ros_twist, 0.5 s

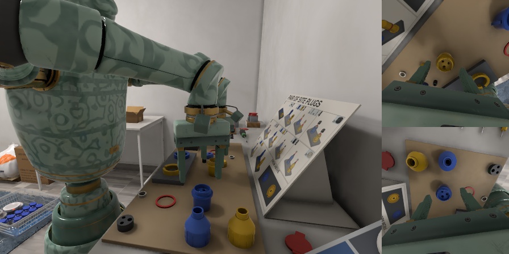R 519 -232 108, -1 1 -100, -93 -37 0, 70. L 537 -29 84, 0 0 -100, -82 -57 0, 70. Camera 572 -614 303, -19 96 -22, 98 19 -1

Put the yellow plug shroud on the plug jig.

right_twist: {linear: {x: 0.000, y: 0.000, z: 0.000}, angular: {x: 0.00, y: 0.00, z: 0.00}}
right_gripper: {position: 0.070}
left_twist: {linear: {x: 0.002, y: -0.001, z: -0.055}, angular: {x: 0.00, y: 0.01, z: 0.00}}
left_gripper: {position: 0.070}
